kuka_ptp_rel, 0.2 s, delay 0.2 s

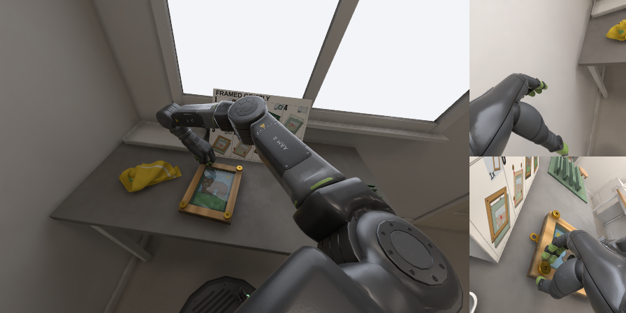R joints 97 16 -113 49 -76 110 -4, 542 -236 48, -1 0 -100, -83 -56 0, 31, tips 15 24 124, 24 70 125, 6 70 125, -10 40 66, -21 39 60. L joints 59 119 -19 124 114 -75 22, 299 408 348, 0 0 -100, -100 0 0, 96, tips 15 12 123, 21 -106 124, 4 -106 125, -13 -107 122, -28 -104 102. Torso joints 231. Base. Head -36 41. Camera 110 -48 541, 55 -45 -71, -59 -81 6

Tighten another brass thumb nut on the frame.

R: PTP_REL {A1 4.19, A2 3.70, A3 -4.35, A4 14.10, A5 -9.63, A6 -8.69, A7 -13.00}
R: GRIP(31.1)
L: PTP_REL {A1 0.06, A2 -0.04, A3 -0.32, A4 0.12, A5 -0.17, A6 0.16, A7 0.02}
SET_torso({t1 1.1})
